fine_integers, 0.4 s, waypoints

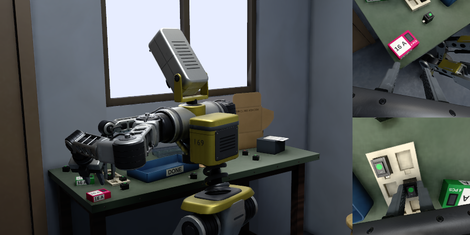R 418 117 28, 0 0 -100, 26 97 0, 23. L 216 334 98, 29 -50 -82, -86 -50 0, 44. Base. Camera -998 1183 557, 68 -72 -16, -73 -68 -3
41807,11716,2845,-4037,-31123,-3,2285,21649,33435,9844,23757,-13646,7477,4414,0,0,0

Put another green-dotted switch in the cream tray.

41803,11719,2641,-4040,-31132,-19,3785,21649,33434,9845,23758,-13640,7479,4414,-5,-1,2
